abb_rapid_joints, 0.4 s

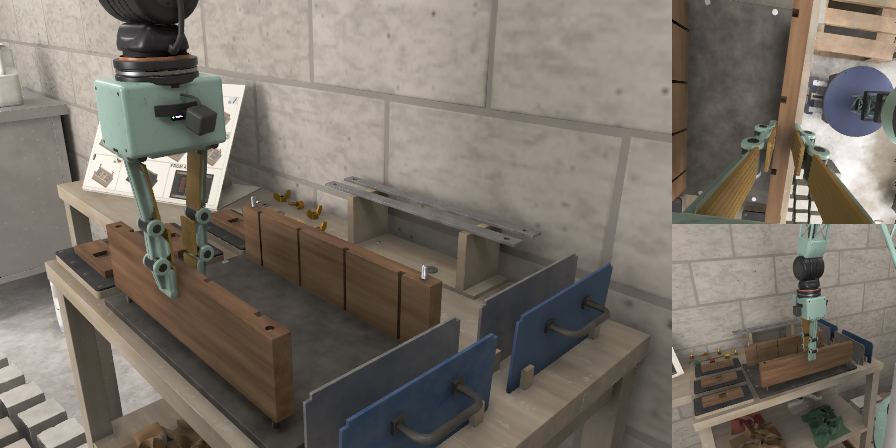R joints 0 25 139 0 16 95, 519 -2 131, 0 0 -100, -99 10 0, 23. Torso joints 159. Base. Camera 164 -610 448, 68 65 -35, 69 -73 -2
MoveAbsJ [0.3,24.8,138.9,0.1,16.3,95.5], vmax, fine, tool0;
g_MoveTo 23.3;
Set_torso [158.6];
Set_base [0.0,0.0,0.0];

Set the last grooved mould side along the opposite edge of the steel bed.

MoveAbsJ [0.3,27.3,139.5,0.1,13.2,95.5], vmax, fine, tool0;
g_MoveTo 14.6;
Set_base [-0.1,0.0,0.0];
